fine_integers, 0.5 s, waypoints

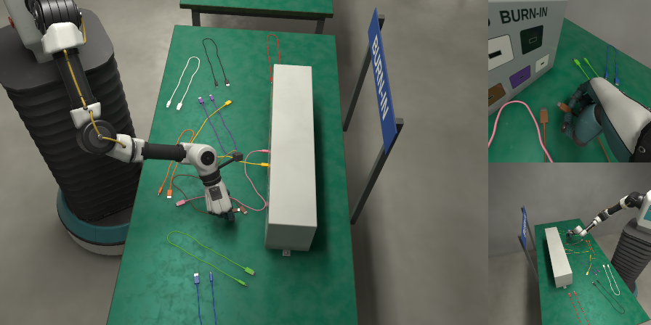R 288 -669 31, 29 -9 -95, -31 -95 0, 1, tips 18 35 106, 19 58 108, 6 45 63, -10 43 56, -22 42 51. Base. Camera -49 -1307 1344, 29 50 -82, 88 -47 3
28822,-66863,3103,30257,-4801,4647,132,1792,3471,10649,1870,5754,10812,649,4453,6349,-972,4315,5618,-2178,4153,5107,0,0,0

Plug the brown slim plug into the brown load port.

36142,-65170,3648,29030,-7503,5625,38,2058,5448,9464,2242,3880,9527,647,4454,6340,-980,4331,5604,-2141,4168,5184,-3,-1,-3
